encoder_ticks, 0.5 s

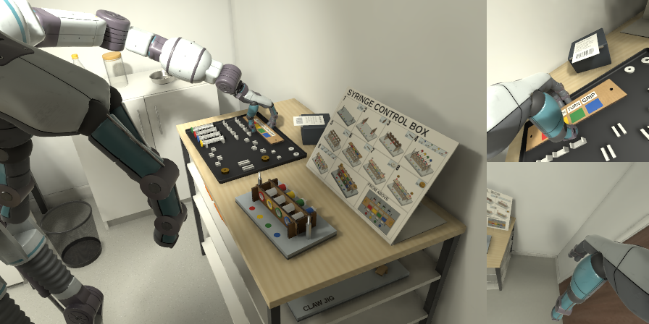R joints 76 68 -35 120 -109 96 -139, 591 -364 534, 0 0 -100, 100 0 0, 119, tips 21 -14 152, 30 130 154, 6 130 155. L joints 33 75 -48 78 47 -36 54, 600 752 25, 0 1 -100, -85 -53 -1, 52, tips 21 -22 153, 33 -94 154, 9 -94 154. Torso joints 556. Base. Camera 769 -581 729, -16 82 -54, 99 15 -7
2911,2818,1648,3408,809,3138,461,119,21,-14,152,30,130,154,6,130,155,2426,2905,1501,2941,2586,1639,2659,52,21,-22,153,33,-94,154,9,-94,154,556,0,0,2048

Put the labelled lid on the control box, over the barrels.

2911,2818,1648,3408,809,3138,461,119,21,-14,152,30,130,154,6,130,155,2430,2933,1511,2974,2605,1618,2656,37,22,-30,152,33,-89,154,9,-90,153,556,0,0,2048
